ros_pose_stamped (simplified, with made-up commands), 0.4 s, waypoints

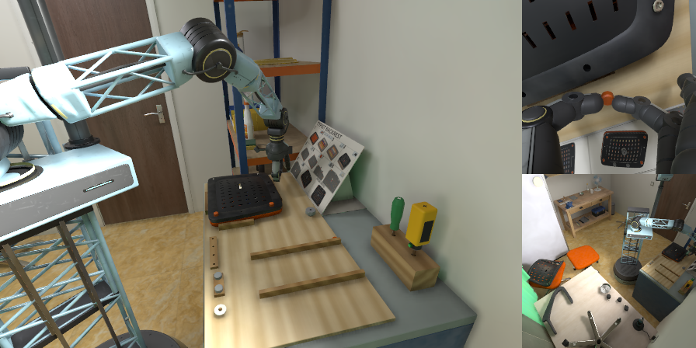R 153 844 64, -1 4 -100, -44 90 4, 10, tips 0 -19 158, 30 100 174, 0 14 160, -30 104 172. Base. Camera 798 -8 588, -60 68 -43, 77 64 -5
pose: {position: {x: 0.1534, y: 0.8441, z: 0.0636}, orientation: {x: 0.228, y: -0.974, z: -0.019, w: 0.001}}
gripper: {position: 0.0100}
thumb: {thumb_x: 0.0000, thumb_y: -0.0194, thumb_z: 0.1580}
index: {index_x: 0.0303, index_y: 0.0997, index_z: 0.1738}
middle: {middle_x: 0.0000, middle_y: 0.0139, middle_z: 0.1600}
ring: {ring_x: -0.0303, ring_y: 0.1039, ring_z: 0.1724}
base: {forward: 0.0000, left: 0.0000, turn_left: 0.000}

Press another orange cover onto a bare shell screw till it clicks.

pose: {position: {x: 0.0817, y: 0.8362, z: 0.0836}, orientation: {x: -0.017, y: -1.000, z: -0.019, w: -0.001}}
gripper: {position: 0.0000}
thumb: {thumb_x: 0.0000, thumb_y: -0.0170, thumb_z: 0.1567}
index: {index_x: 0.0303, index_y: 0.0996, index_z: 0.1739}
middle: {middle_x: 0.0000, middle_y: 0.0089, middle_z: 0.1576}
ring: {ring_x: -0.0303, ring_y: 0.1032, ring_z: 0.1727}
base: {forward: 0.0008, left: 0.0001, turn_left: 0.000}
